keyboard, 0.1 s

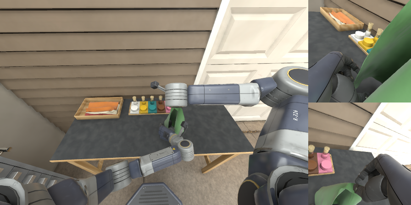R 123 395 364, 1 99 17, 59 -14 79, 0, tips 15 40 123, 16 56 125, 7 45 63, -10 43 56, -22 42 51. L 84 593 361, 24 64 73, 95 0 -31, 28, tips 15 -17 124, 15 -76 125, 6 -43 75, -9 -41 66, -22 -39 60. Base. Camera 672, 0 72 70, 100 0 0

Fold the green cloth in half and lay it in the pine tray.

L> x1
